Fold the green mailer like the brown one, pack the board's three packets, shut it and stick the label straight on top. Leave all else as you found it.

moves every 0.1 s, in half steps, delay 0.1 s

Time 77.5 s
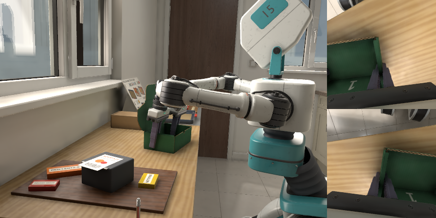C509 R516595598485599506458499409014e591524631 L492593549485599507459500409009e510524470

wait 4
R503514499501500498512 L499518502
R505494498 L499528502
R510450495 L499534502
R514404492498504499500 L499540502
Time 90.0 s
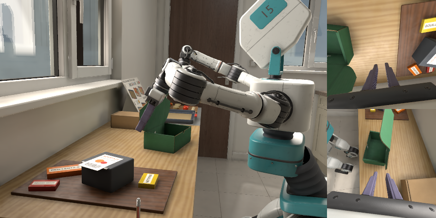C509 R520545623483591461408500540030e601513635 L477566513456590507487501401026e518516436

L397502426498474499540
L397504421500474500540
L398508419500476500540
L402508419500476500540
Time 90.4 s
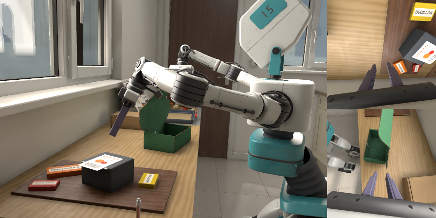C509 R520545623484591462409501541030e598512633 L454566496457590498506500400049e519518433

L402508419500474500522
L402508419500474500500
L406518425500474500500
L416532433500474500500
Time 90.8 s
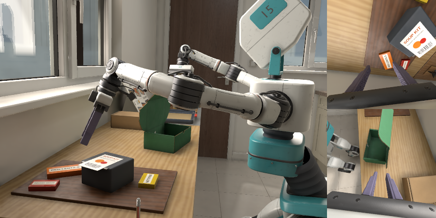C509 R520545623484591462409501541030e598512633 L433569478460591490525501403081e517520436

L446556456499476502500
L475570482499480502500
L490548498
L497516501
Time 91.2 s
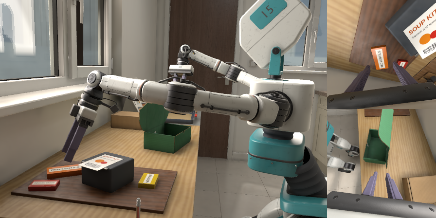C509 R520545623484591462409501541030e599512633 L423581470463592484540500409081e513524443

L501502503
hold
hold
hold
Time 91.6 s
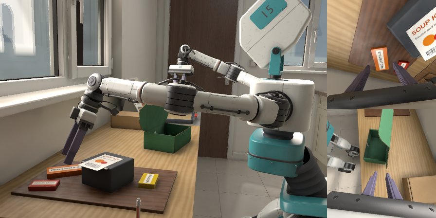C509 R520545623484591462409501541030e598512633 L423581470462591484540500408081e513525443

hold
R503498499 L502498501
hold
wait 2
L497520497500498500500
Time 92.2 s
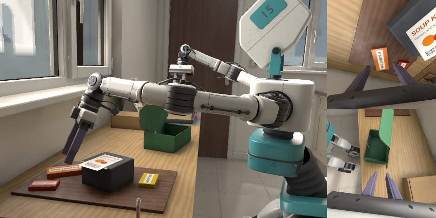C509 R520545623484591462409501541030e599512633 L424581470462591484540500408081e513525443

L493540495
L494546498
L497540501500500500495
L499528502
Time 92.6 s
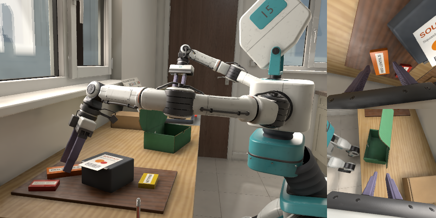C509 R520545623484591462409501541030e599512633 L423589470463591483541500409081e513528443

L500518500
L500508500
L500502500500500500495
L500500500
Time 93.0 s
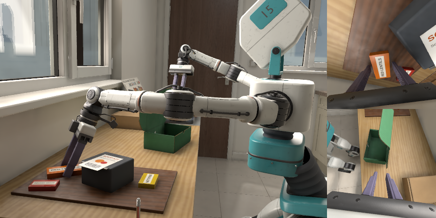C509 R520545623484591462409501541030e599512633 L423592470463591483541500409072e513529443

L500500500500500500495
hold
L500502500500500500495
hold
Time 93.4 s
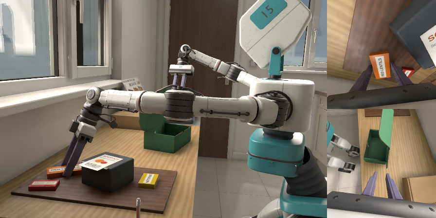C509 R520545623484591462409501541030e599512633 L423592470463591483541500409062e513529443

L500500500500500500495
hold
L500498500500500500495
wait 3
L500456500e501476503
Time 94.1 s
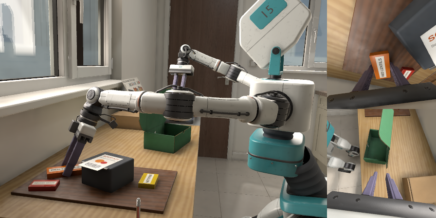C509 R520545623484591462409501541030e599512633 L423592470463591483541500409057e513530443

L502414501e502458505
L510390508500502500500
L521396518500506500500
L547424541500512500500
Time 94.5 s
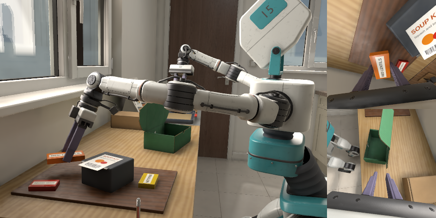C509 R520545623484591462409501541030e599512633 L423577470462591484541500409057e513523444

L573456561498520499500
L586482573498522499500
L591494576501524498500
L591500576501524498500
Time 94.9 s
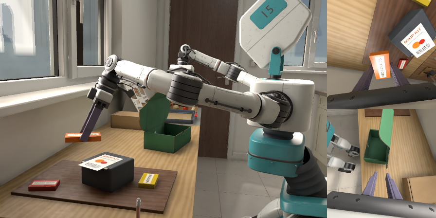C509 R520545623484591462409501541030e599512633 L437566482460591488529500404057e516518438

L591500576501524498500
L593500577501524498500
L596502576501524498500e500490504
L597502572501524498500e499488508
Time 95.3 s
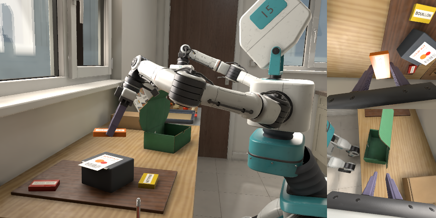C509 R520545623484591462409501541030e599512633 L457565499458591495511500401057e518517435

L598500570501524498500e498488512
L598502569501524498500e495490519
L598502570501524498500e493486530
L591504576501524498500e490484543
